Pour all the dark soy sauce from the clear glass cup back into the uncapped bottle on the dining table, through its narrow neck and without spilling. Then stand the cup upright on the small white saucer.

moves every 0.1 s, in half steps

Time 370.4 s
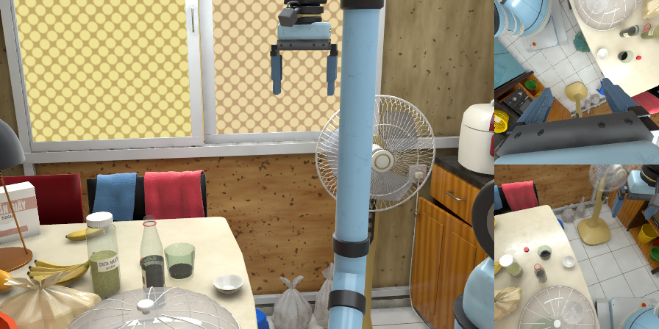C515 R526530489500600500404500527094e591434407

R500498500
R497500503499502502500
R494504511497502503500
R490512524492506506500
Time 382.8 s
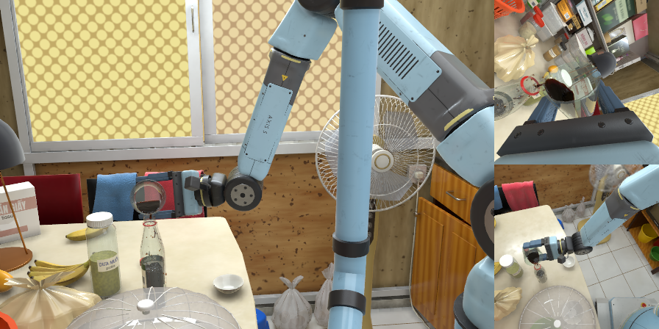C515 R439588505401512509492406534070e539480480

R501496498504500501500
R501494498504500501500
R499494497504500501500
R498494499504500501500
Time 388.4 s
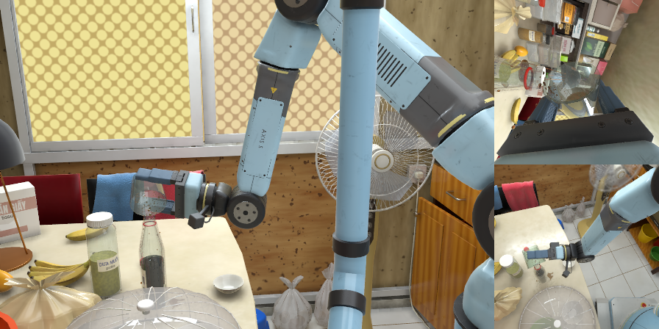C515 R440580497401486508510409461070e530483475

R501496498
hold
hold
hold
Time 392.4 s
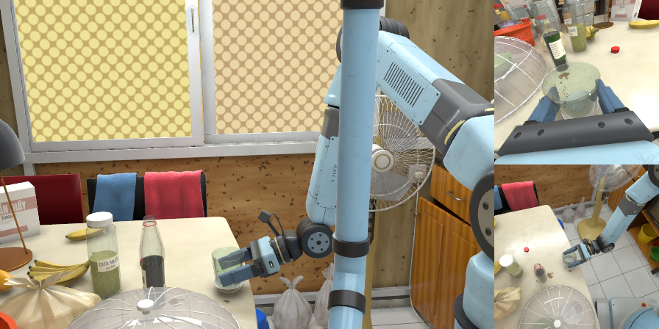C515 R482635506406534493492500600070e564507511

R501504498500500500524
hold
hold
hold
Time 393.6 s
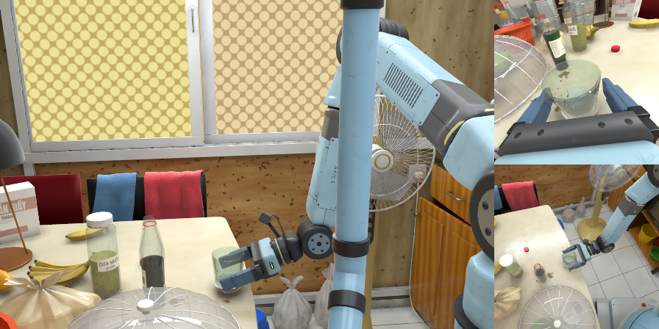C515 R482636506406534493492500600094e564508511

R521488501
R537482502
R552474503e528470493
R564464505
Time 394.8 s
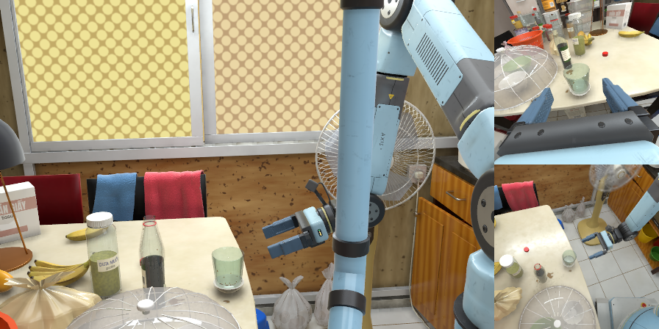C515 R509617508406534493492500600094e582488504

R500496500
hold
hold
hold
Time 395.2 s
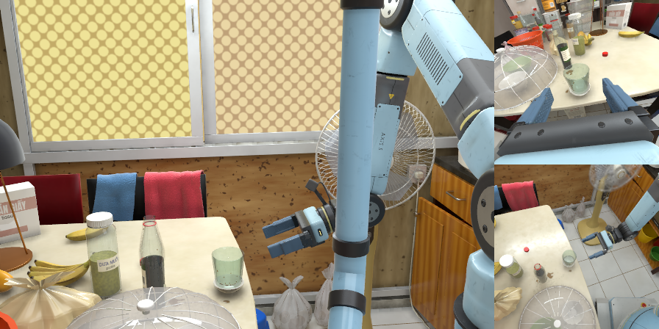C515 R509617508406534493492500600094e582488503

hold
hold
hold
hold
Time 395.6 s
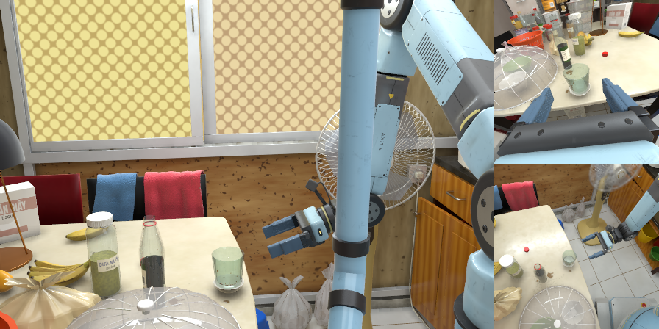C515 R509617508406534493492500600094e582488503

hold
hold
hold
hold
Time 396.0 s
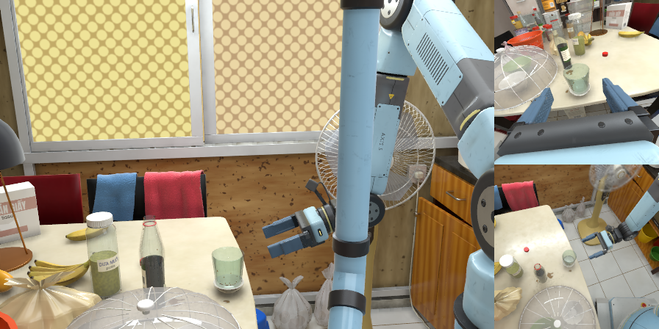C515 R509617508406534493492500600094e582488503

hold
hold
hold
hold
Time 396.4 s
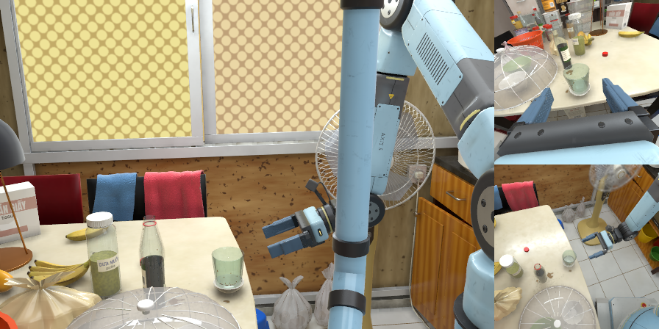C515 R509617508406534493492500600094e582488503

done
